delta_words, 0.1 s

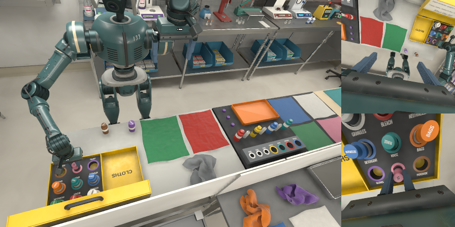R -360 881 340, 1 100 -4, -95 0 -30, 24. L 48 342 521, 0 100 0, -95 0 -30, 110. Base. Camera 961, 10 77 63, 99 -13 0

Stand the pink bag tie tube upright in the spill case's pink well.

R right 0 tipaway 0 open 16 L right 0 B500500500
